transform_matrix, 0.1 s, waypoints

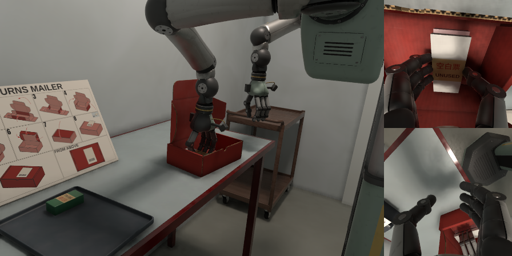R 349 -281 140, -1 -1 -100, -85 53 0, 43, tips 0 -31 145, 23 29 147, 0 29 147, -23 29 147. L 440 10 42, 6 -1 -100, 16 99 0, 53, tips 0 36 145, 23 -35 146, 0 -35 147, -23 -35 147. Base. Camera -17 865 407, 48 -83 -28, -86 -51 6
right matrix: -0.533 -0.846 -0.007 0.349 -0.846 0.533 -0.005 -0.281 0.008 0.003 -1.000 0.140; gripper: 0.043; thumb: 0.000 -0.031 0.145; index: 0.023 0.029 0.147; middle: 0.000 0.029 0.147; ring: -0.023 0.029 0.147
left matrix: -0.985 0.159 0.064 0.440 0.159 0.987 -0.015 0.010 -0.066 -0.004 -0.998 0.042; gripper: 0.053; thumb: 0.000 0.036 0.145; index: 0.023 -0.035 0.146; middle: 0.000 -0.035 0.147; ring: -0.023 -0.035 0.147
base: 0.000 0.000 0.000

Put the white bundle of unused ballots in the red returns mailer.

right matrix: -0.541 -0.841 -0.009 0.349 -0.841 0.541 -0.007 -0.281 0.011 0.004 -1.000 0.140; gripper: 0.044; index: 0.023 0.030 0.147; middle: 0.000 0.030 0.147; ring: -0.023 0.030 0.147
left matrix: -0.986 0.153 0.063 0.440 0.152 0.988 -0.021 0.010 -0.065 -0.011 -0.998 0.037; gripper: 0.038; thumb: 0.000 0.020 0.142; index: 0.023 -0.027 0.145; middle: 0.000 -0.025 0.144; ring: -0.023 -0.025 0.145
base: 0.000 0.000 0.001
